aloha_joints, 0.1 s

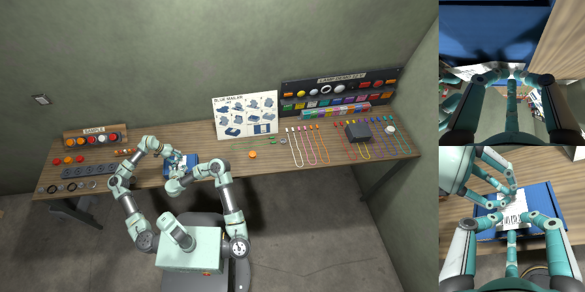R joints 115 -11 -106 107 -154 99 41, 493 165 960, 80 14 -59, -28 -78 -56, 35, tips 0 -26 147, 22 12 147, -22 12 146. L joints 93 43 -82 79 -94 93 44, 583 183 938, 6 -53 -84, 82 51 -26, 9, tips 0 12 146, 12 -6 146, -11 -6 146. Torso joints 246. Base. Camera -177 -255 2238, 54 12 -83, 6 -99 -10
[1.621, 0.751, -1.432, 1.378, -1.640, 1.621, 0.770, 0.06, 0.000, 0.012, 0.146, 0.012, -0.006, 0.146, -0.011, -0.006, 0.146, 2.010, -0.192, -1.858, 1.872, -2.695, 1.724, 0.715, 0.24, 0.000, -0.026, 0.147, 0.022, 0.012, 0.147, -0.022, 0.012, 0.146, 0.246, 0.000, 0.000, 0.000]

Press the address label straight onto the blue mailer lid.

[1.622, 0.746, -1.438, 1.371, -1.642, 1.627, 0.767, 0.19, 0.000, 0.029, 0.152, 0.020, -0.010, 0.150, -0.011, -0.006, 0.147, 2.039, -0.178, -1.826, 1.880, -2.602, 1.718, 0.627, 0.30, 0.000, -0.031, 0.147, 0.027, 0.015, 0.147, -0.026, 0.015, 0.146, 0.246, 0.000, 0.000, 0.000]
